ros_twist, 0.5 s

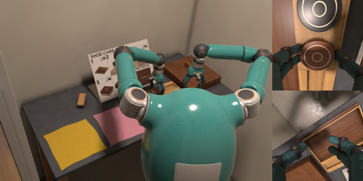R 364 -106 210, 0 0 -100, 0 100 0, 42, tips 0 -30 145, 12 29 147, -12 29 147. L 529 66 53, 1 0 -100, 87 50 0, 65, tips 0 42 145, 12 -40 147, -12 -40 147. Base. Camera -805 304 1145, 77 -7 -63, -5 -100 5

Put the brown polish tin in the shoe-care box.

right_twist: {linear: {x: 0.000, y: 0.000, z: 0.000}, angular: {x: 0.00, y: 0.00, z: 0.00}}
right_gripper: {position: 0.042}
right_thumb: {thumb_x: 0.000, thumb_y: 0.000, thumb_z: 0.000}
right_index: {index_x: 0.000, index_y: 0.000, index_z: 0.000}
right_middle: {middle_x: 0.000, middle_y: 0.000, middle_z: 0.000}
left_twist: {linear: {x: -0.005, y: 0.011, z: 0.039}, angular: {x: 0.00, y: 0.00, z: 0.01}}
left_gripper: {position: 0.073}
left_thumb: {thumb_x: 0.000, thumb_y: -0.004, thumb_z: 0.000}
left_index: {index_x: 0.000, index_y: -0.001, index_z: 0.000}
left_middle: {middle_x: 0.000, middle_y: 0.001, middle_z: -0.001}
cmd_vel: {linear: {x: 0.000, y: 0.000}, angular: {z: 0.000}}
